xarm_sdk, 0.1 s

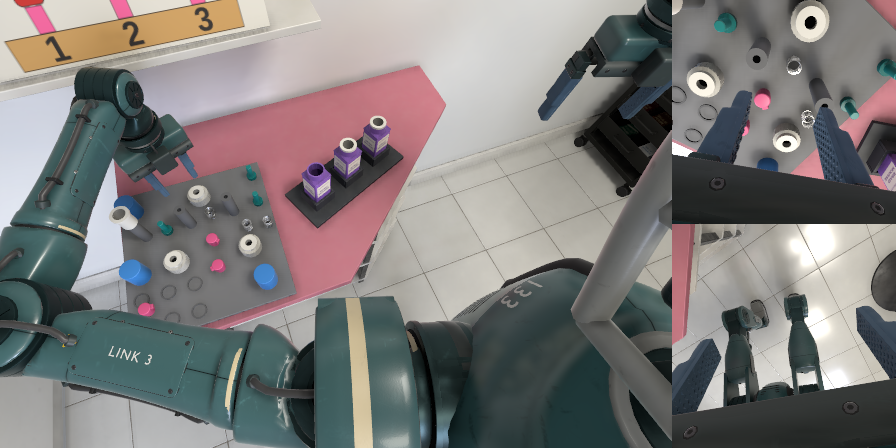R 392 -140 357, 0 0 -100, 0 -100 0, 110. L 415 518 171, 0 -1 -100, 65 -76 0, 51. Base. Camera 54 235 705, 44 -2 -90, -4 -100 1
right.set_servo_cartesian([392.3, -139.7, 357.1, -179.9, 0.0, 0.0])
right.set_gripper_position(850)
left.set_servo_cartesian([414.5, 518.3, 171.3, 179.8, 0.3, 40.3])
left.set_gripper_position(395)
base.move(0.0, 0.0, 0.0)

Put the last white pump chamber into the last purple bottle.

left.set_servo_cartesian([397.5, 569.3, 172.3, 179.8, 0.0, 40.3])
base.move(-0.1, 0.1, 0.0)
